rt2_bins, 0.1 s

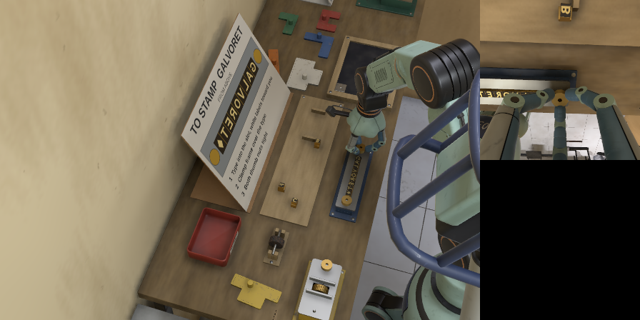R 297 -257 53, -1 0 -100, -30 -95 0, 19, tips 0 -18 145, 15 9 145, -15 9 145. Base. Camera 62 769 1422, 29 -50 -81, -88 -48 -2

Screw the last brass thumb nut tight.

0 128 128 129 127 128 83 247 128 128 128 128 128 128 128 128 128 128 128 128
